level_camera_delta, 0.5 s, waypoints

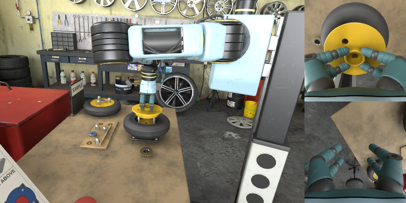R 36 256 1047, 0 100 0, -49 0 -87, 58, tips 18 -37 131, 19 37 131, -19 37 131, -19 -37 131. L -5 311 762, 0 100 1, 4 -1 100, 19, tips 19 17 108, 19 -18 108, -19 -18 108, -19 17 108. Base. Camera 426, 2 34 94, 100 -5 0

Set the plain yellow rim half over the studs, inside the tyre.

R500500499500500500501t500499500i500500500m500500500r500499500 L500522501500499500486t500486488i500523478m500522479r500478480 B500500500
